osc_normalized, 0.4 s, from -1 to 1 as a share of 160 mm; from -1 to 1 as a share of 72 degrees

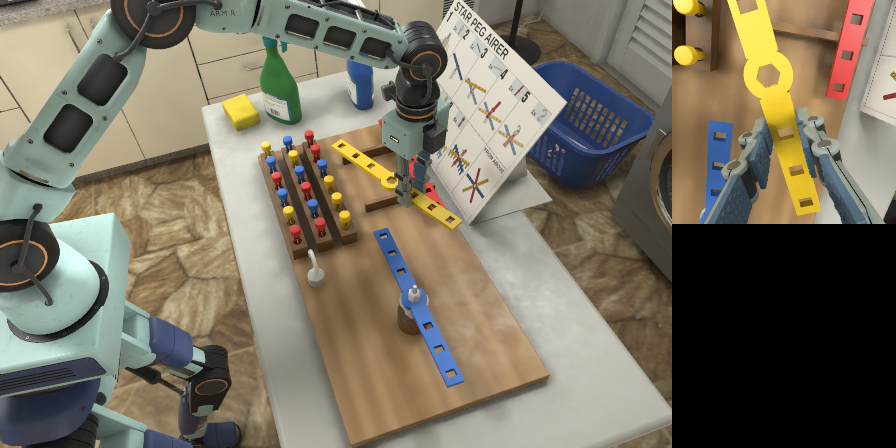R 621 127 150, 0 1 -100, 85 52 0, 25. Base. Camera 419 -509 843, 6 65 -76, 98 -18 -8

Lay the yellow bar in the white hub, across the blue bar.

[-0.005, -0.571, 0.106, -0.003, -0.001, 0.223, 1.00, 0.000, 0.000, 0.000]
